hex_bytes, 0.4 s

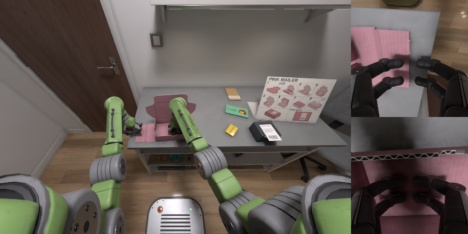R 13 679 440, 0 100 1, -100 0 -7, 11, tips 18 -13 130, 18 14 130, -18 14 130, -18 -14 131. L -267 657 422, 16 99 0, -98 16 -7, 19, tips 18 18 131, 18 -18 130, -18 -18 130, -18 18 131. Base. Head 0 50. Camera 679, 0 77 64, 100 0 0

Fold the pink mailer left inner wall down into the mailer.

800800800800800800D5C8017E180F80081480F80080E80980080080082C7BD9028017F97E4D8B800800800800800800800800800800800800800800800800800
